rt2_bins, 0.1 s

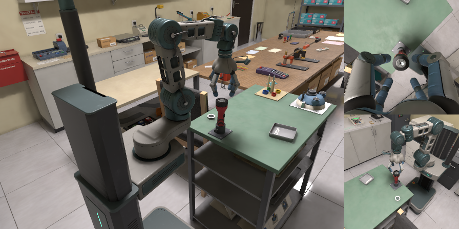R 464 -78 242, 0 0 -100, -99 15 0, 78, tips 0 -49 157, 48 0 158, 0 48 158, -48 0 158. Base. Camera -414 -586 690, 62 60 -49, 67 -74 -6

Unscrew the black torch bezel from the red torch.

0 128 129 123 128 128 128 132 128 128 128 128 128 128 128 128 128 128 128 128 128 128 128
